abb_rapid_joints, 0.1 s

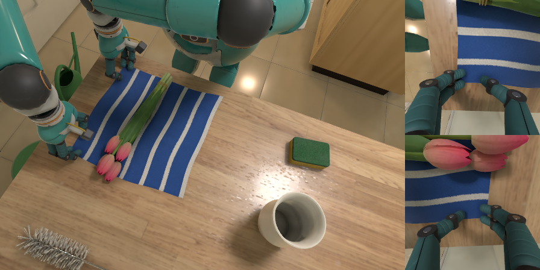R joints 139 50 -106 79 119 -78 47, 583 -102 17, 0 0 -100, 100 6 0, 27, tips 0 -23 145, 12 21 146, -12 21 146. L joints 149 26 -94 100 -61 71 101, 349 -117 18, 1 0 -100, 100 6 1, 26, tips 0 22 146, 12 -21 147, -12 -21 147. Torso joints 371. Base. Camera 688 223 614, -39 -9 -92, -40 91 8
T_ROB_R: MoveAbsJ [138.9,49.6,-106.2,78.5,118.7,-78.1,46.8], vmax, fine, tool0;
T_ROB_R: g_MoveTo 26.7;
T_ROB_R: Set_thumb [0.0,-22.7,145.5];
T_ROB_R: Set_index [11.5,21.1,146.4];
T_ROB_R: Set_middle [-11.5,21.1,146.5];
T_ROB_L: MoveAbsJ [148.9,25.9,-93.6,100.1,-60.6,71.3,101.4], vmax, fine, tool0;
T_ROB_L: g_MoveTo 25.9;
T_ROB_L: Set_thumb [0.0,22.1,145.8];
T_ROB_L: Set_index [11.5,-20.8,146.6];
T_ROB_L: Set_middle [-11.5,-21.0,146.6];
Set_torso [371.5];
Set_base [0.0,0.0,0.0];

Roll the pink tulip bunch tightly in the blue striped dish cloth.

T_ROB_R: MoveAbsJ [138.8,50.0,-106.3,79.8,118.5,-77.6,47.5], vmax, fine, tool0;
T_ROB_R: g_MoveTo 18.1;
T_ROB_R: Set_thumb [0.0,-17.7,145.4];
T_ROB_R: Set_index [11.5,16.6,146.4];
T_ROB_R: Set_middle [-11.5,16.1,146.5];
T_ROB_L: MoveAbsJ [148.6,25.9,-93.9,99.8,-61.0,71.3,101.0], vmax, fine, tool0;
T_ROB_L: g_MoveTo 16.5;
T_ROB_L: Set_thumb [0.0,16.6,145.7];
T_ROB_L: Set_index [11.5,-15.9,146.6];
T_ROB_L: Set_middle [-11.5,-16.0,146.6];
Set_base [-0.1,0.0,0.0];
